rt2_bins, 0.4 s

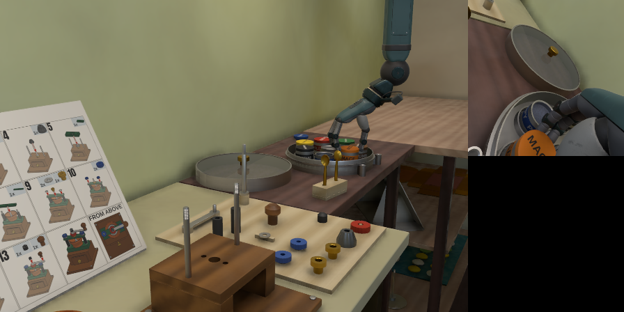R 474 187 928, 0 0 -100, 93 38 0, 45, tips 15 15 124, 25 75 125, 7 75 125. Base. Camera 160 1484 1250, 45 -86 -26, -89 -46 -1

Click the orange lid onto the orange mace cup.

0 128 128 121 128 128 128 135 125 93 139 131 147 132 128 147 134 128 128 128
